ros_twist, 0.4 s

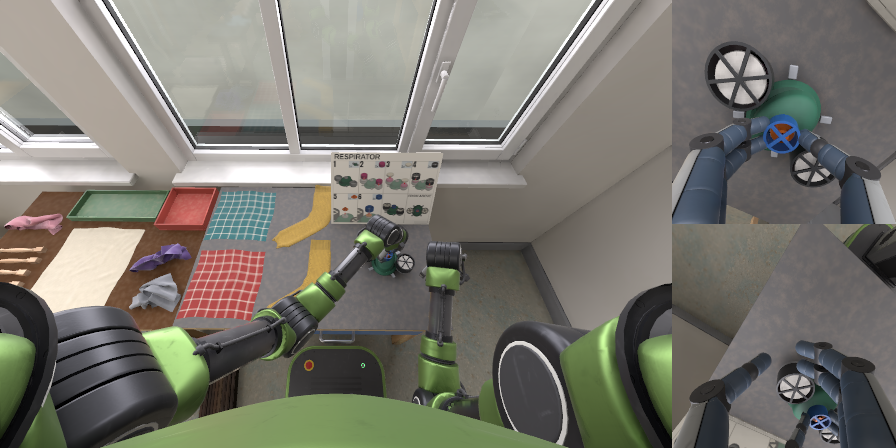R 403 -324 865, 0 0 -100, -64 77 0, 27, tips 0 -23 145, 12 21 146, -12 21 147. L 486 -192 829, 0 0 -100, 49 -87 0, 29, tips 0 23 144, 12 -23 146, -12 -23 146. Base. Head 0 57. Camera 102 -1 1633, 54 0 -84, 0 -100 0

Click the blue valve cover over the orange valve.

right_twist: {linear: {x: 0.000, y: 0.000, z: 0.000}, angular: {x: 0.00, y: 0.00, z: 0.00}}
right_gripper: {position: 0.026}
right_thumb: {thumb_x: 0.000, thumb_y: 0.000, thumb_z: 0.000}
right_index: {index_x: 0.000, index_y: 0.000, index_z: 0.000}
right_middle: {middle_x: 0.000, middle_y: 0.000, middle_z: 0.000}
left_twist: {linear: {x: 0.000, y: 0.000, z: 0.012}, angular: {x: 0.00, y: 0.00, z: 0.00}}
left_gripper: {position: 0.014}
left_thumb: {thumb_x: 0.000, thumb_y: 0.000, thumb_z: 0.000}
left_index: {index_x: 0.000, index_y: -0.003, index_z: 0.001}
left_middle: {middle_x: 0.000, middle_y: -0.003, middle_z: 0.001}
cmd_vel: {linear: {x: 0.000, y: 0.000}, angular: {z: 0.000}}
head: {pan: 0.00, tilt: 0.00}
